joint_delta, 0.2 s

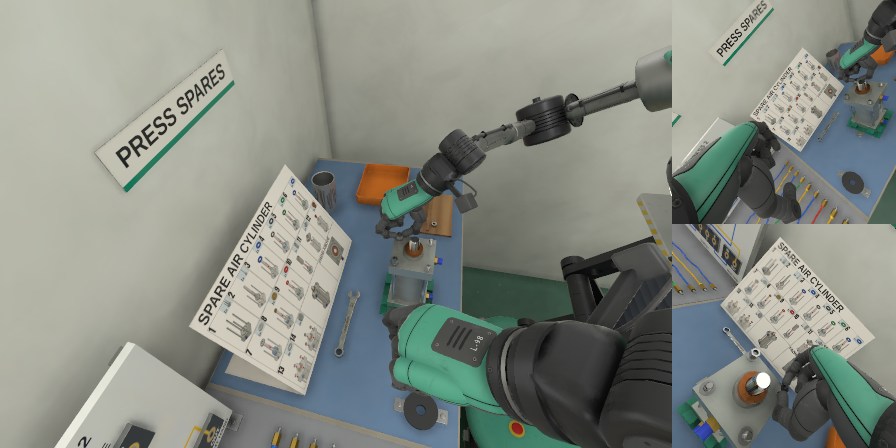R joints 47 21 -55 99 27 -79 40, 512 3 184, -1 2 -100, 95 30 0, 2, tips 18 34 106, 18 58 108, 6 44 65, -10 41 58, -21 40 53. L joints 46 87 -30 117 91 -67 6, 439 322 362, 1 0 -100, -91 42 -1, 32, tips 16 -15 108, 16 -79 108, 6 -43 74, -10 -40 66, -21 -39 59. Torso joints 359. Base. Camera 475 452 729, 25 -63 -74, -96 -26 -10

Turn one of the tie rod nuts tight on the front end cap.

R499444490481386384679498t501508496i501492496m500500499r500501499l500500499 L500499500500499499500500t500500500i500500500m500500500r500500500l500500500 B500500500
